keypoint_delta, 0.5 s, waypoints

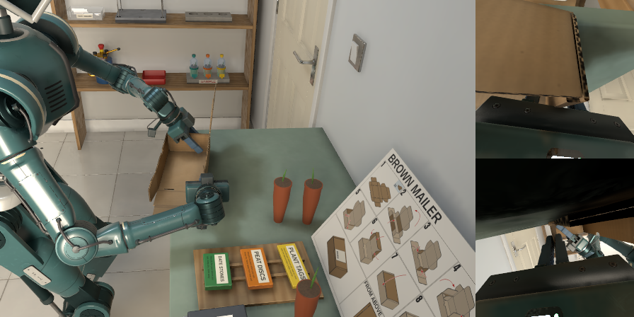R -58 723 972, -12 30 95, -99 0 -12, 6. L -90 736 1177, 61 79 9, 0 -12 99, 40. Base. Camera 1609, 3 55 83, 100 -5 0

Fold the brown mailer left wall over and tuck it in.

R502501501534500506455500492 L503508503500505455501494534
